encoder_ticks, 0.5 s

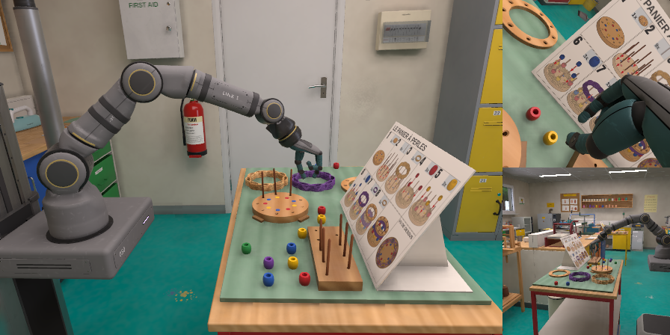R joints -21 40 -3 74 -10 29 20, 633 186 155, 2 2 -100, 99 11 2, 8, tips 13 25 104, 13 54 105, 5 37 62. Torso joints 531. Base. Camera 538 -707 495, -7 94 -33, 100 6 -3
1810,2498,2010,2887,1931,2383,2281,8,13,25,104,13,54,105,5,37,62,531,0,0,2048

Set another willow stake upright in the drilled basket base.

2015,2567,2071,2775,1992,2425,2106,8,13,26,104,13,54,106,5,37,61,531,0,0,2048
